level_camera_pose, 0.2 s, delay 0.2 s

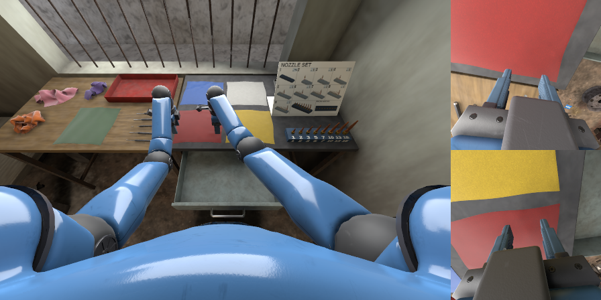R -44 657 557, 0 100 0, 1 0 -100, 50. L -282 656 557, 0 100 0, 2 0 -100, 50. Base. Head 0 58. Camera 1547, 0 85 53, 100 0 0
R489664389500600500501500400050 L430664389500600500502500400050 B500500500 E500500

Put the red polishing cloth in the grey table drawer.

B543498500
